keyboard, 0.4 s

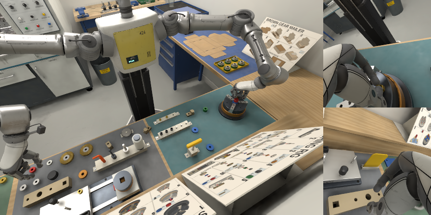R -531 563 194, 1 100 0, -28 0 -96, 10, tips 16 33 135, 17 71 136, 7 47 81, -11 43 71. L 419 652 628, 1 100 1, 89 0 -45, 0, tips 19 -42 120, 19 -62 123, 7 -48 68, -11 -46 61. Camera 732, -5 75 66, 100 6 0

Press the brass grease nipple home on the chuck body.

L> d1 r14 w1 index 1 1 0 middle 0 -1 -1
